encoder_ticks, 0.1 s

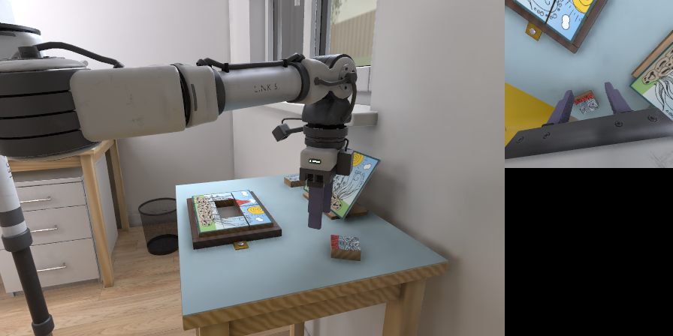R joints 70 88 -86 88 88 -95 -118, 748 -245 795, -1 1 -100, 69 73 0, 58. Torso joints 525. Base. Camera 504 -657 1013, 27 92 -28, 96 -29 -2
2841,3045,1074,3050,3049,973,701,58,525,0,0,2048

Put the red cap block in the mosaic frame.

2818,3047,1066,2953,3037,986,496,58,523,0,0,2048
